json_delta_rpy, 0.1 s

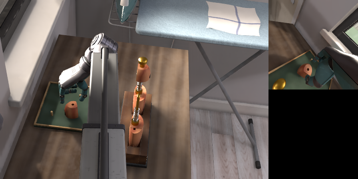R 747 257 82, -1 0 -100, -43 90 0, 28, tips 15 15 122, 15 80 123, 6 36 86, -8 31 78, -18 32 70. Base. Camera -167 -30 1053, 72 6 -69, 17 -98 9

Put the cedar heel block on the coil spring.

{"arm": {"grip": 0.34, "thumb": {"thumb_x": -0.2, "thumb_y": -3.8, "thumb_z": 1.0}, "index": {"index_x": 0.9, "index_y": 3.1, "index_z": 0.0}, "middle": {"middle_x": 0.2, "middle_y": 2.6, "middle_z": 4.7}}}
